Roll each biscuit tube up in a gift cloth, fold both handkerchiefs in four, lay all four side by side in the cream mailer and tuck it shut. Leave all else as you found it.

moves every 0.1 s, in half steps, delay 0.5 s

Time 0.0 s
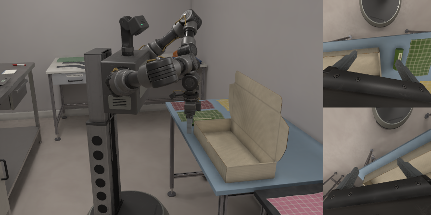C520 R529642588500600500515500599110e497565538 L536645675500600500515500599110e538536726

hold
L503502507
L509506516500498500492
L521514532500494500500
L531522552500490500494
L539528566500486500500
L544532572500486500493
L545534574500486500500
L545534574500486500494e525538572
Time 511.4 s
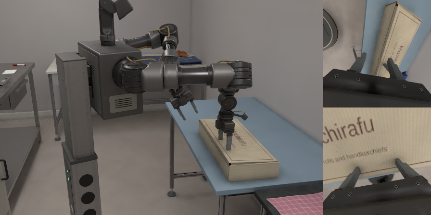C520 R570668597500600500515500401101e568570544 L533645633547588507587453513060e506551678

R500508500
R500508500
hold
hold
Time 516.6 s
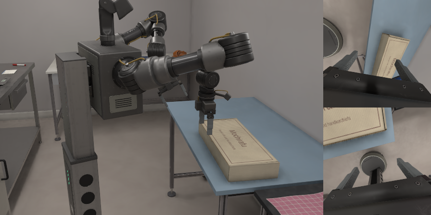C520 R543633564500600500515500401110e556541510 L517634661546588507587453513108e491536704

hold
hold
hold
hold
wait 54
done
